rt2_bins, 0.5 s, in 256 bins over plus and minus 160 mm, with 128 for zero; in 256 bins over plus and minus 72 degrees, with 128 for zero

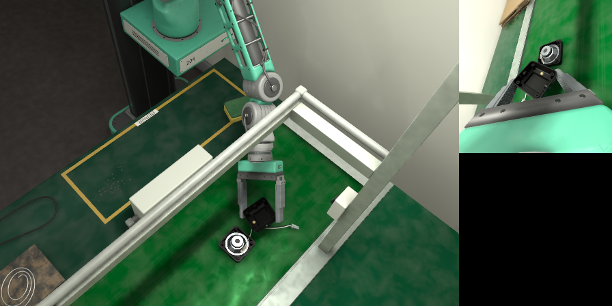R 690 -256 809, 62 -54 -57, -78 -37 -50, 96. Camera 884 -638 1767, -34 40 -85, 70 71 6

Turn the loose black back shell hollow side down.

0 126 118 133 174 102 69 38
